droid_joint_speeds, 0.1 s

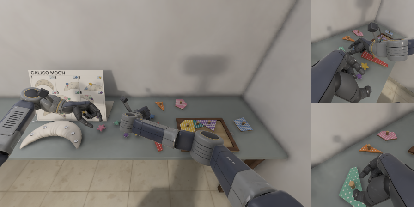R joints -12 62 -73 56 3 -79 144, 645 101 819, 57 39 -72, 56 -83 -1, 17, tips 15 24 125, 15 69 125, 7 44 74, -10 41 66, -22 39 59. L joints 62 69 -68 64 121 -92 -17, 481 263 931, -47 -62 -63, -80 60 0, 17, tips 15 -24 124, 15 -69 125, 6 -44 74, -10 -40 66, -22 -39 59. Torso joints 491. Base. Head 0 41. Camera 119 2 1359, 75 0 -66, 0 -100 0

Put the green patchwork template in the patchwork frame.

[-0.31, 0.06, 0.08, -0.70, 0.01, 0.42, 0.04, 0.82, 0.000, 0.000, 0.000, 0.000, 0.000, 0.000, 0.000, 0.000, 0.000, 0.000, 0.000, 0.000, 0.000, 0.000, 0.000, 0.00, 0.00, 0.00, 0.00, 0.00, 0.00, 0.00, 0.83, 0.000, 0.000, 0.000, 0.000, 0.000, 0.000, 0.000, 0.000, 0.000, 0.000, 0.000, 0.000, 0.000, 0.000, 0.000, 0.000, 0.000, 0.000, 0.00, 0.00, 0.00]
